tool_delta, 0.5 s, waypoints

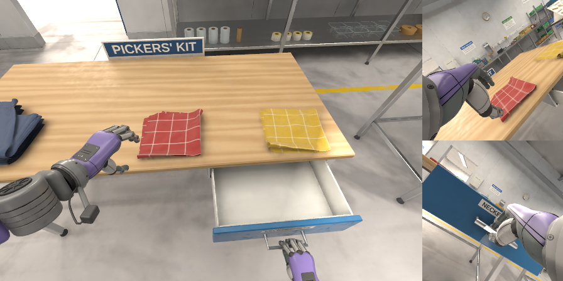R 225 686 120, -6 71 71, -6 -71 70, 0, tips 16 46 122, 22 53 125, 4 49 123, -13 52 122. L -208 419 285, 16 87 48, -27 50 -82, 59, tips 15 -10 124, 21 -84 125, 4 -84 125, -13 -84 122. Base. Head -5 52. Camera 1381, 0 79 61, 100 0 0

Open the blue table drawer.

R499486484500500500500t505531482i497478489m501494497r501494497 L501501499500500500501t500500500i500500500m500500500r500501500 B500500500 E499500
